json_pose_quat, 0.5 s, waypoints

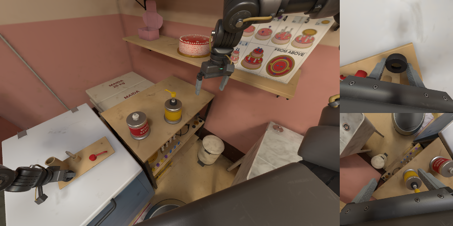R 481 -314 414, 0 0 -100, 0 100 0, 110. L 455 462 28, 29 -5 -95, 16 99 0, 54. Camera 127 -23 707, 66 -20 -73, -29 -96 0
{"right": {"position": [0.481, -0.314, 0.414], "rotation": [0.000, 0.000, -1.000, 0.000], "gripper": 0.110}, "left": {"position": [0.455, 0.462, 0.028], "rotation": [0.150, 0.081, 0.985, -0.012], "gripper": 0.054}}

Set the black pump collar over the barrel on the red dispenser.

{"left": {"position": [0.455, 0.462, 0.046], "gripper": 0.045}}
